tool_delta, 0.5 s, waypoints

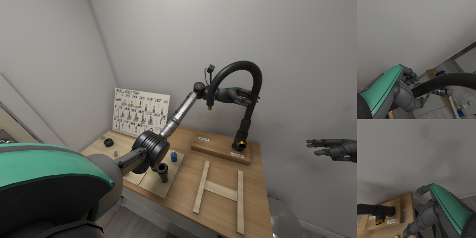R 483 369 292, -77 50 40, 61 40 69, 96, tips 15 -12 123, 23 106 124, 6 106 125, -10 40 66, -21 39 60. L 283 233 430, 61 8 -79, -78 -10 -61, 46, tips 14 -15 124, 20 -76 125, 4 -76 125, -13 -77 122, -28 -76 109. Base. Head 32 31. Camera 1341, -3 59 81, 100 5 0

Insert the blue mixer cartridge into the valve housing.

R500500500t500500500i499500500m500500500l500500500 L500501498500500500498t501499500i500499500m500499500r500499500l500498500 B500500500
